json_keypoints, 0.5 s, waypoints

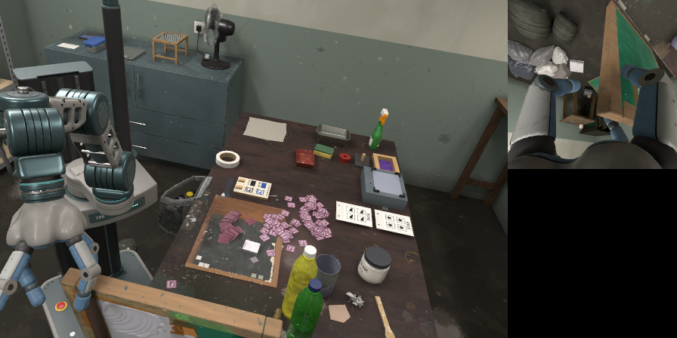R 665 -220 468, 47 -15 -87, 75 59 31, 63, tips 0 -41 158, 75 0 158, 0 41 158, -124 0 138. Camera 1109 -253 1006, -61 56 -57, 61 78 12
{"arm": {"points": [608.4, -202.5, 571.7, 634.1, -244.8, 454.7, 696.6, -195.9, 480.5], "thumb": [0.0, -41.2, 157.5], "index": [75.0, 0.0, 157.5], "middle": [0.0, 41.2, 157.5], "ring": [-124.1, 0.0, 138.0]}}

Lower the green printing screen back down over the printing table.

{"arm": {"points": [597.2, -189.6, 572.8, 624.7, -232.8, 456.8, 685.2, -183.4, 481.7], "thumb": [0.0, -40.6, 157.5], "index": [75.0, 0.0, 157.6], "middle": [0.0, 39.2, 157.5], "ring": [-124.4, 0.0, 137.6]}}
